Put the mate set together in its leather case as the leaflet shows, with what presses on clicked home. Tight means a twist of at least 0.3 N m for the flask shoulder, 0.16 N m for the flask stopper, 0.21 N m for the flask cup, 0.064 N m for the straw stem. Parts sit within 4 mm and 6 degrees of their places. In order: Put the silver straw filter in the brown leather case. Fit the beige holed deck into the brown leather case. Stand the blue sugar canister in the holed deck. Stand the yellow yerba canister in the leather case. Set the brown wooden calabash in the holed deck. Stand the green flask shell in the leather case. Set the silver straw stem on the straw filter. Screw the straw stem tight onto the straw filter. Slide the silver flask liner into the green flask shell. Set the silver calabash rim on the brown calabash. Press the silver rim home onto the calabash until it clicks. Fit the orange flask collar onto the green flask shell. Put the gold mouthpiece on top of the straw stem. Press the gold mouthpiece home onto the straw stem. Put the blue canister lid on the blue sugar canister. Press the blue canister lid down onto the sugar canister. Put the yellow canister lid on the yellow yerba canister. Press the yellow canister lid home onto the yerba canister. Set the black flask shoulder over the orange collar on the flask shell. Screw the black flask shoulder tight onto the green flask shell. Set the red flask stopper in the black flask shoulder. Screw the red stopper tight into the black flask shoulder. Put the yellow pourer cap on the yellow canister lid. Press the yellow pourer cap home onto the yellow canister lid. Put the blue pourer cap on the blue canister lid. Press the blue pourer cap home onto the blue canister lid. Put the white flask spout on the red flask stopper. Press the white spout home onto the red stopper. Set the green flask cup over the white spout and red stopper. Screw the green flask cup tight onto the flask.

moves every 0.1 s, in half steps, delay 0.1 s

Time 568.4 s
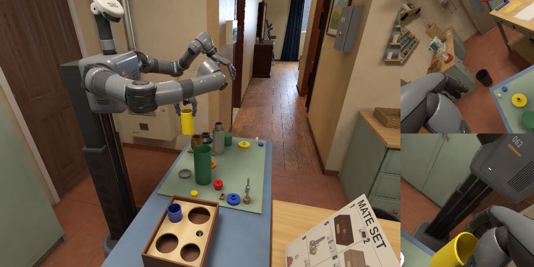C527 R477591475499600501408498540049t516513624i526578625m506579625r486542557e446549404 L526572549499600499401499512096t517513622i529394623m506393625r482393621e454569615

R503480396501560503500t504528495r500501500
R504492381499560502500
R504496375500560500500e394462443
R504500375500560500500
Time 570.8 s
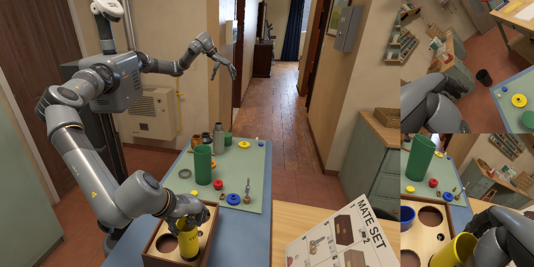C527 R483624349501600503583498556049t518513624i526579625m506579624r486543557e401547383 L526572549499600499401499512096t517513622i529394623m506393625r482393621e454569615

hold
hold
hold
R502510501
R504522502
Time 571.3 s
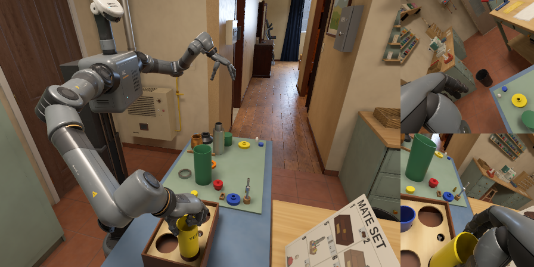C527 R483624349501600502583498556049t518513624i526579625m506579625r486543557e401548383 L526572549499600499401499512096t517513622i529394623m506393625r482393621e454569615

R502530501
R501532498
R500534500
R500536500498502499500
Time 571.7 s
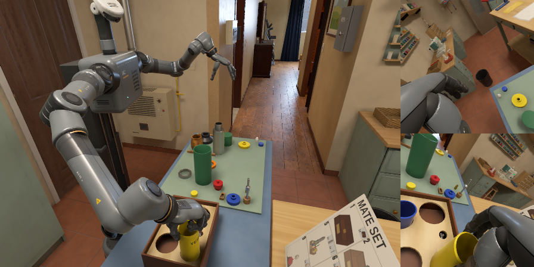C527 R483630349501600503583497556049t518513624i526579625m506579625r486543557e403552383 L526572549499600499401499512096t517513622i529394623m506393625r482393621e454569615

R500536500
R499532502
R499524502
R500514500
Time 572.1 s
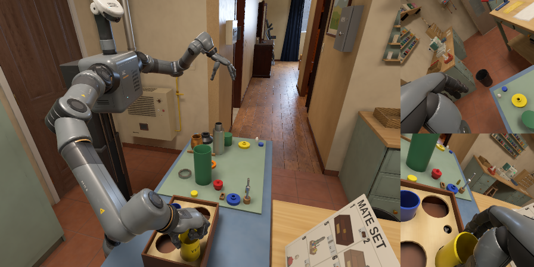C527 R483638349502600502583497556049t518513624i526579625m506579625r486543557e404557383 L526572549499600499401499512096t517513622i529394623m506393625r482393621e454569615

hold
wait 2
Rt501521497i499489499m500489498
R500502500t500507500i500496500m500496500
Rt500499500i500501500m500501500
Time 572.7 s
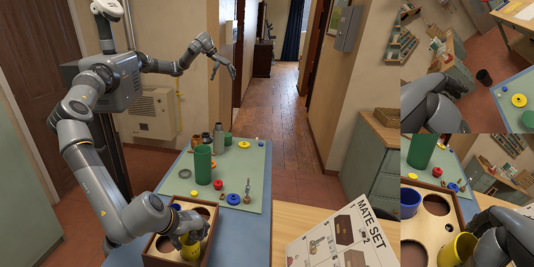C527 R483639349502600502583497555050t517512624i526579625m506579625r486543557e404557384 L526572549499600499401499512096t517513622i529394623m506393625r482393621e454569615

R500502500t500499500i500501500m500501500
Rt500499500i500502500m500502500
Rt500498500i500502500m500502500
Rt500495500i501505500m500506500r500499501
R500496500t500492500i501509500m500509500r500499505
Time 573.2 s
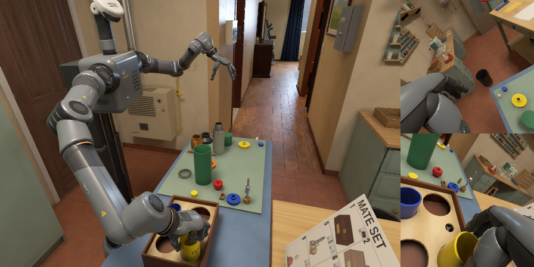C527 R483639349502600502583498555058t517508624i527583625m506583625r486543557e404557384 L526572549499600499401499512096t517513622i529394623m506393625r482393621e454569615

R500478500t500494500i501507500r500499505
R499454502t500497500r500499505
R499432508m500501500r500499505
R499420517500498500500r500499504
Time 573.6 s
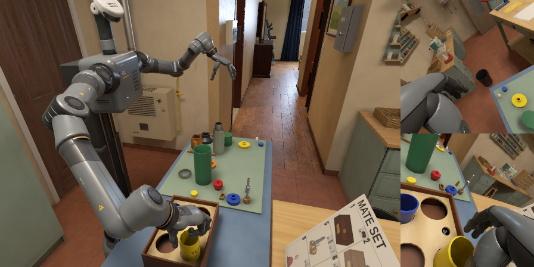C527 R483630350502600502583498555071t517503624i527590625m506590625r487541564e402550383 L526572549499600499401499512096t517513622i529394623m506393625r482393621e454569615

R500424535500492500500t500501500r500499503
R501436555502486501500
R502452578502474501500
R502464597500464500500
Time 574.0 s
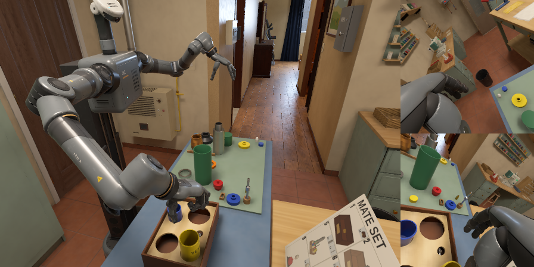C527 R483616361501600502576498565070t517503624i527590625m506590625r487540566e396539383 L526572549499600499401499512096t517513622i529394623m506393625r482393621e454569615

R502474613500460500500
R500480625502460501500
R500484630502460501500
R502486631502460501500
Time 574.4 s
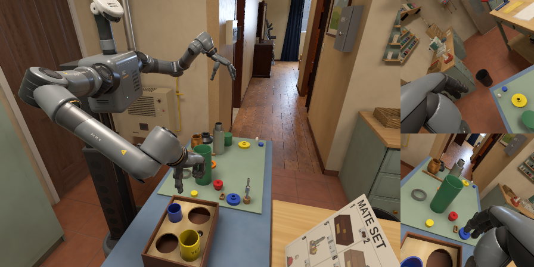C527 R484611388501600502553498585070t517503624i527590625m506590625r487540566e394534384 L526572549499600499401499512096t517513622i529394623m506393625r482393621e454569615

R503488629502460501500
R503490629500458500500
R502492631500460500500
R503496629502460501500e546522501
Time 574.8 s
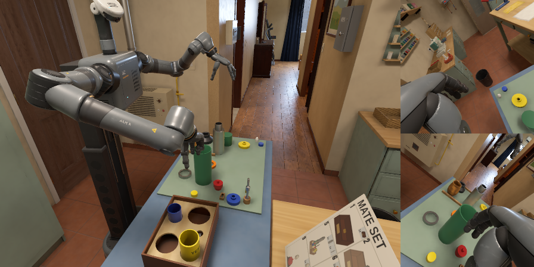C527 R484608417500600501524499597070t517503624i527590625m506590625r487540566e399537383 L526572549499600499401499512096t517513622i529394623m506393625r482393621e454569615

R503498629502460501500
R502500631500460500500
R502504631500460500500
R501506628500460500500
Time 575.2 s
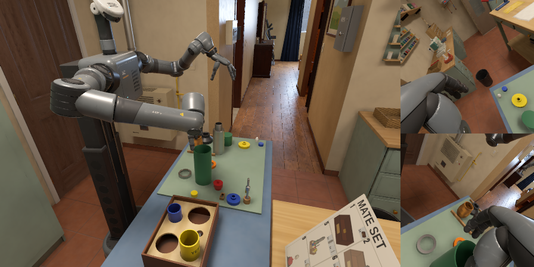C527 R485609446500600501493499600070t517503624i527590625m506590625r487540566e414544385 L526572549499600499401499512096t517513622i529394623m506393625r482393621e454569615

R501510628500460500500
R502512631500462500500
R502514631500462500500
R501516628501460498500
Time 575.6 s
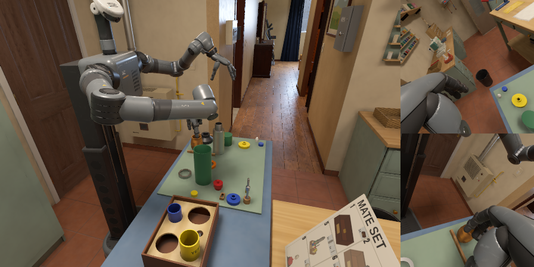C527 R485611474499600500464499593070t517503624i527590625m506590625r487540566e435554395 L526572549499600500401499512096t517513622i529394623m506393625r482393621e454569615

R501518623501460498500
R502522617500460500500
R499530603500462500500
R499540585501468498500
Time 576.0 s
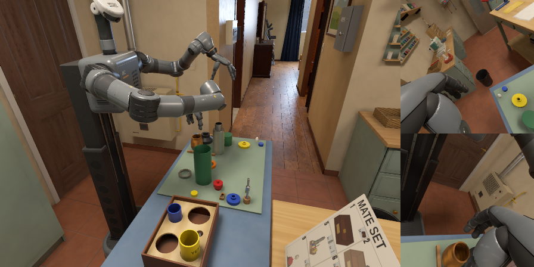C527 R486617499499600500437499578070t517503624i527590625m506590625r487540566e453560415 L526572549499600499401499512096t517513622i529394623m506393625r482393621e454569615

R501554562501482498500
R499562541
R499554522
R499542506
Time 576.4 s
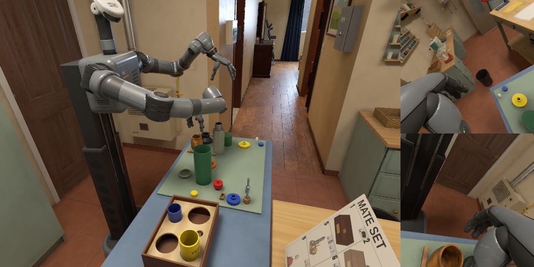C527 R486629510499600500431500572070t517503624i527590625m506590625r487540566e458567425 L526572549499600499401499512096t517513622i529394623m506393625r482393621e454569615

R499524502
hold
hold
hold
R498514499504498502500
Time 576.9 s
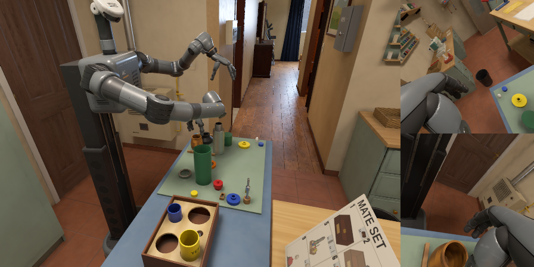C527 R486632510500600500431500572070t517503624i527590625m506590625r487540566e458568426 L526572549499600499401499512096t517513622i529394623m506393625r482393621e454569615

R499530497t500502500i500498500m500497500
R499534497504498502500t500505500i500496500m500495500
R498530499502500501500
R498522499t500504500i500496500m500495500
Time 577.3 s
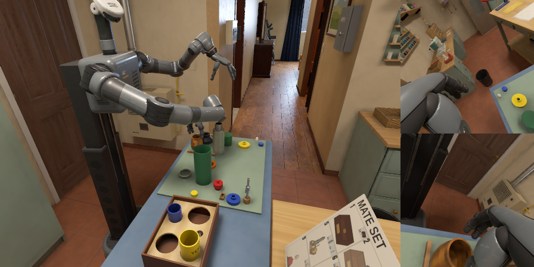C527 R485638510498600503430497571064t517506624i527587625m506587625r487540566e457572427 L526572549499600499401499512096t517513622i529394623m506393625r482393621e454569615

R500512500t500504500i500496500m500495500
R500506500t500504500i500496500m500495500
Rt500504500i500496500m500495500
Rt500504500i500496500m500494500
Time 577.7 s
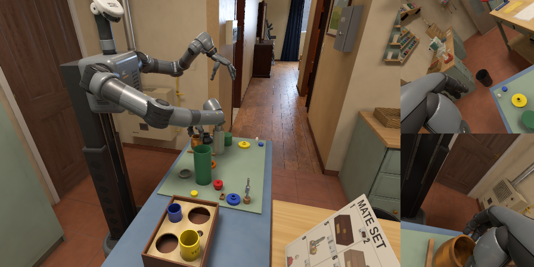C527 R485641510499600503430497572054t517511624i527582625m506581625r487540566e456573427 L526572549499600499401499512096t517513622i529394623m506393625r482393621e454569615

Rt500504500i500495500m500498500
Rt499499500i500495500m500500499
Rt499500500i500499500m500498499
R500496500t500511499i500496499m500493498r500500499
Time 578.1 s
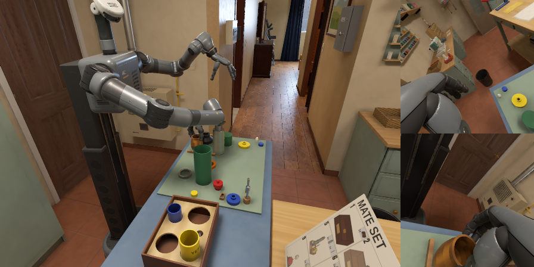C527 R485641510499600503430497572051t517511624i526578625m506579625r487540566e456573427 L526572549499600499401499512096t517513622i529394623m506393625r482393621e454569615

R500478500t502522497i499492499m500489498r500500497
R500454500t503529495i499488498m500487497
R500428500r500500497
R500410500t502528494i499486497m500485496r500500497
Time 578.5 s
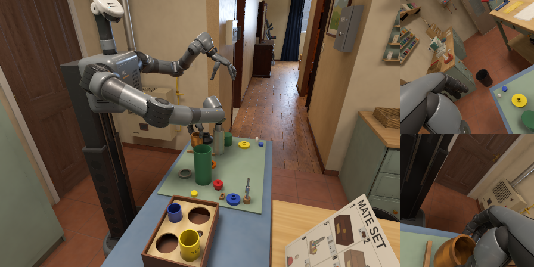C527 R486634510499600503430497572048t517514624i526578625m506578624r487540564e457568425 L526572549499600499401499512096t517513622i529394623m506393625r482393621e454569615

R500402500r500500497
R499402497i499486498r500500497
R498408490
R497416483t503527494r500501497
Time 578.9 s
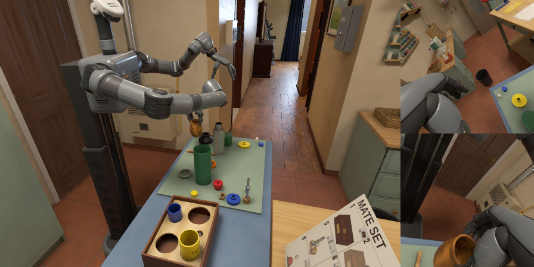C527 R485612509499600503430497572047t516514624i526578625m506578624r487540560e458559422 L526572549499600499401499512096t517513622i529394623m506393625r482393621e454569615

R496426470
R494434455
R491448439500510500500r500501499
R490460425502522501500
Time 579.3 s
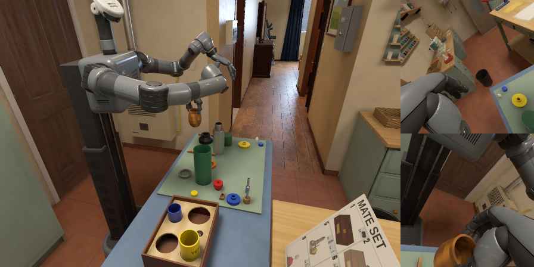C527 R484596501499600503431498572047t517514623i526578625m506578624r487541557e454552413 L526572549499600499401499512096t517513622i529394623m506393625r482393621e454569615

R487474404501526503500
R485486388499526502500
R483496378499524502500
R483500374499524502500e400470430
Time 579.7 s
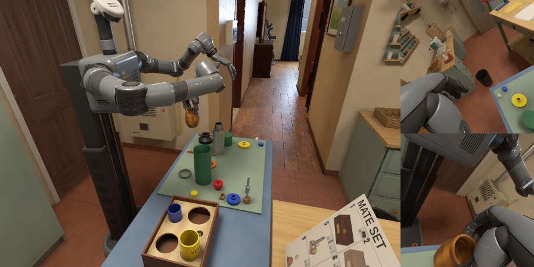C527 R481592479499600503447497585047t517514623i526578625m506578624r487542557e436548395 L526572549499600499401499512096t517513622i529394623m506393625r482393621e454569615

R483502374499524502500
R483504374500524500500
R483508374500526500500
R483512374497526501500
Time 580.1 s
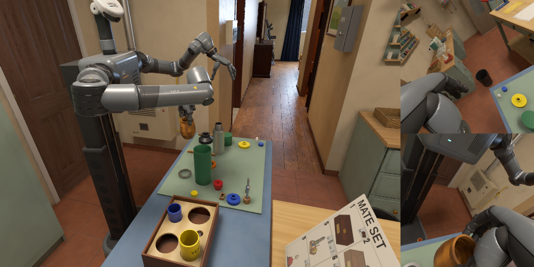C527 R477592451500600504464496593047t517514623i526578625m506578624r487542557e413540385 L526572549499600499401499512096t517513622i529394623m506393625r482393621e454569615

R483514374497524501500
R483516374499524502500
R483520374499524502500
R484524376499524502500
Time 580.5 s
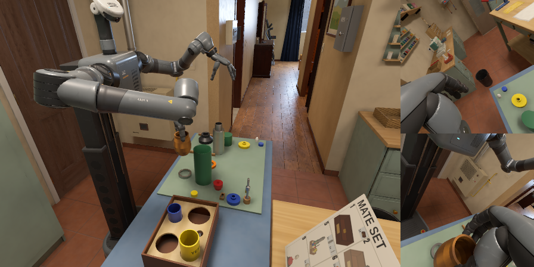C527 R473596423500600504483496598047t517514623i526578625m506578624r487542557e397533384 L526572549499600499401499512096t517513622i529394623m506393625r482393621e454569615

R484526376500524500500
R482528375498524499500
R482530375497524501500
R484532376497524501500
